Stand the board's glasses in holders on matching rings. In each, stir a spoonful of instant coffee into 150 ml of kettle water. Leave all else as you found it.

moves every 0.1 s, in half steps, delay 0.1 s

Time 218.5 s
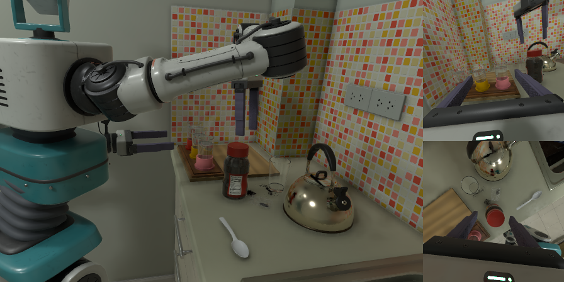C518 R528556448505599491454494411092e528498379 L468575483595500530530501405120e331592469

R488512496505440507500
R487512499505442507500
R489510498505448507500
R490508497506456504500e498506484
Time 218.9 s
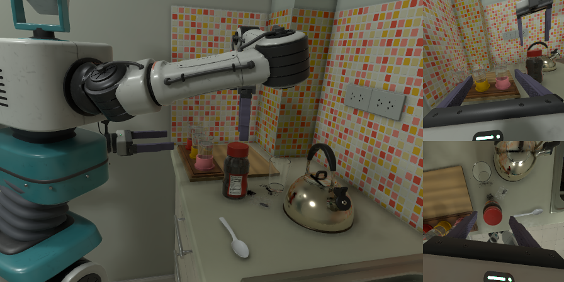C518 R525558447503600496491496400092e529502375 L468575483595500530530501405120e331592469

R493506498503468503500
R496502500503480501500
hold
hold
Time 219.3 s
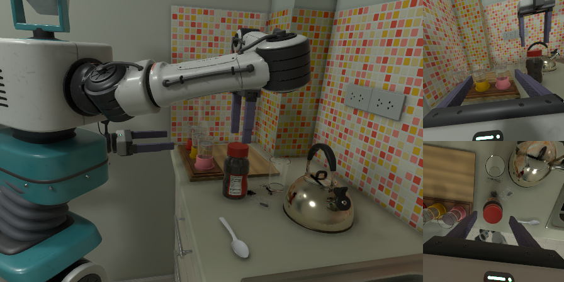C518 R523560447500600500523500403092e528503372 L468575483595500530530501405120e331592469

hold
hold
hold
hold
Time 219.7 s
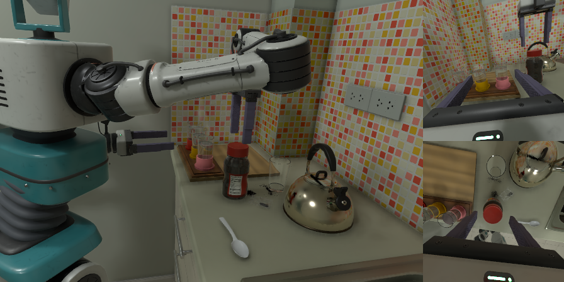C518 R523560447500600500523500403092e528503372 L468575483595500530530501405120e331592469

R501500502
hold
hold
hold
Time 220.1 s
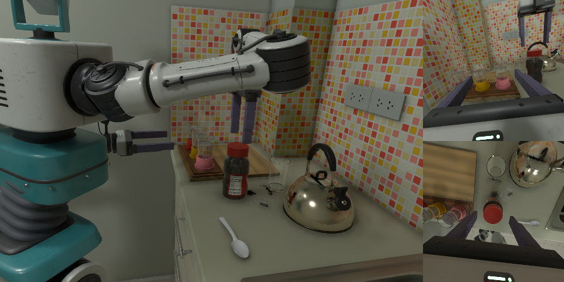C518 R524560447500600500523500403092e528503373 L468575483595500530530501405120e331592469

R498508501
R497516499
R497528499
R496536501
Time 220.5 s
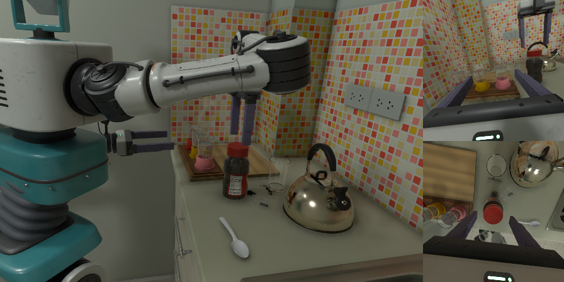C518 R523561447500600500523500403092e528503372 L468575483595500530530501405120e331592469

R496538501
R498536501
R499528498
R500516500
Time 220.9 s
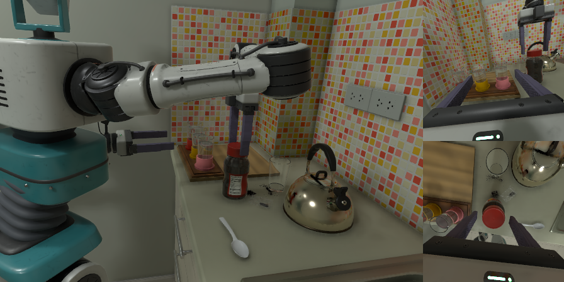C518 R523569447500600500523500403092e529506372 L468575483595500530530501405120e331592469

hold
R500502500
R500500500500500500460
R500500500500500500460
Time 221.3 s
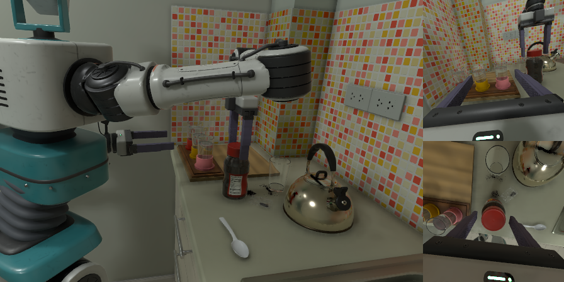C518 R523572447500600500523500403092e529506372 L468575483595500530530501405120e331592469

R500500500500500500460
hold
R500500500500500500460
R500500500500500500460
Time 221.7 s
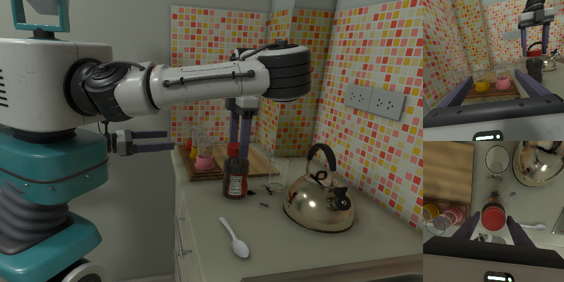C518 R523572447500600500523500403077e529506372 L468575483595500530530501405120e331592469

R500500500500500500490
R500500500500500500490
R500500500500500500490
hold
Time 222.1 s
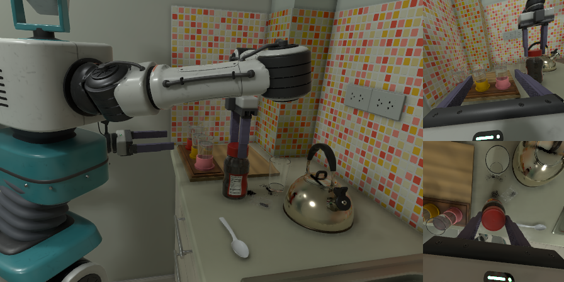C518 R523572447500600500523500403064e529506372 L468575483595500530530501405120e331592469

hold
hold
hold
hold
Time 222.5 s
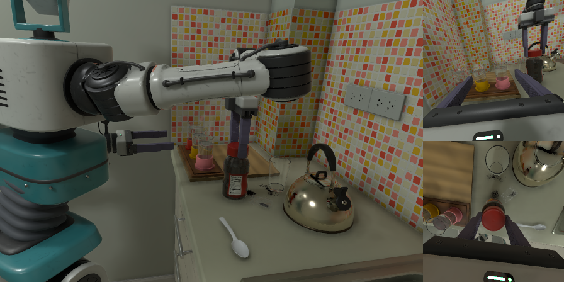C518 R523572447500600500523500403064e529506372 L468575483595500530530501405120e331592469

R500492500
R498480501
R494460507
R487442511500502500500
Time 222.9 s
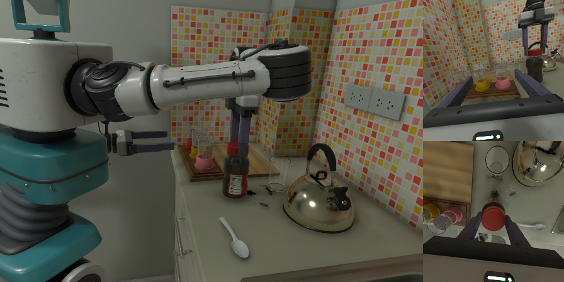C518 R522570447500600500523500403064e529506372 L468575483595500530530501405120e331592469

R477424519500504500500e496462523
R469414525500504500500
R458414531500506500500
R447422535500508500500
